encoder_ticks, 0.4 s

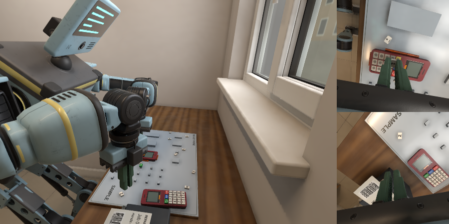R joints 134 59 -90 114 -82 95 -94, 477 -289 114, 0 0 -100, 52 86 0, 6. L joints 118 16 -82 108 86 -98 1, 430 9 55, 0 0 -100, 100 -2 0, 9. Torso joints 282. Base. Camera 613 -682 460, -8 94 -34, 99 10 4
3577,2719,1022,3342,1114,3134,981,6,3392,2226,1115,3280,3027,932,2058,9,282,0,0,2048

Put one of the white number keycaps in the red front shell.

3577,2719,1022,3342,1114,3135,981,8,3376,2228,1102,3280,3006,944,2055,7,282,0,0,2048
